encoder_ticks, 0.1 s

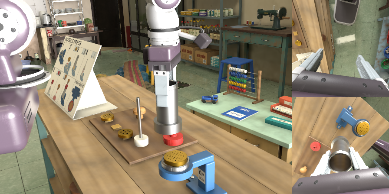R joints 87 12 25 116 2 26 -147, 79 -498 1055, 1 0 -100, -85 52 -1, 50. L joints -38 22 -12 114 0 55 38, 348 -39 1193, 0 0 -100, 0 100 0, 94. Torso joints 823. Base. Camera -552 -321 1287, 92 -19 -33, -22 -97 -6
3039,2187,2335,3372,2066,2347,375,50,1614,2302,1916,3346,2049,2676,2482,94,823,0,0,2048

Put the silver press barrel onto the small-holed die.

3142,2161,2330,3388,2052,2361,264,40,1613,2302,1916,3347,2048,2675,2482,94,823,0,0,2048
